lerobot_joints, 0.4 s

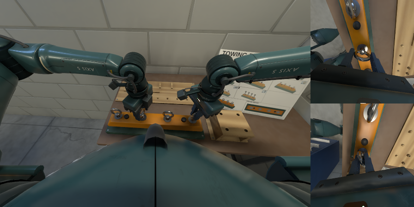R joints 110 48 -114 132 -85 75 -30, 327 -163 976, 0 0 -100, 94 35 0, 14. L joints 94 28 -96 120 -89 85 154, 340 56 975, 0 0 -100, 88 -48 0, 48. Torso joints 416. Base. Head 0 52. Camera 104 0 1337, 62 0 -79, 0 -100 0
{"right_j1.pos": 110.4, "right_j2.pos": 47.7, "right_j3.pos": -113.9, "right_j4.pos": 131.8, "right_j5.pos": -85.2, "right_j6.pos": 74.6, "right_j7.pos": -29.9, "right_grip.pos": 13, "left_j1.pos": 94.4, "left_j2.pos": 27.6, "left_j3.pos": -96.2, "left_j4.pos": 120.3, "left_j5.pos": -88.7, "left_j6.pos": 84.5, "left_j7.pos": 153.6, "left_grip.pos": 44, "t1.pos": 416.5, "forward.pos": 0.0, "left.pos": 0.0, "turn_left.pos": 0.0, "pan.pos": 0.1, "tilt.pos": 52.0}

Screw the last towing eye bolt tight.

{"right_j1.pos": 111.8, "right_j2.pos": 47.1, "right_j3.pos": -115.5, "right_j4.pos": 131.8, "right_j5.pos": -84.8, "right_j6.pos": 73.6, "right_j7.pos": 17.5, "right_grip.pos": 0, "left_j1.pos": 94.1, "left_j2.pos": 27.9, "left_j3.pos": -96.0, "left_j4.pos": 120.4, "left_j5.pos": -88.8, "left_j6.pos": 84.6, "left_j7.pos": 106.3, "left_grip.pos": 35, "t1.pos": 416.6, "forward.pos": 0.1, "left.pos": 0.0, "turn_left.pos": 0.0, "pan.pos": 0.2, "tilt.pos": 51.9}
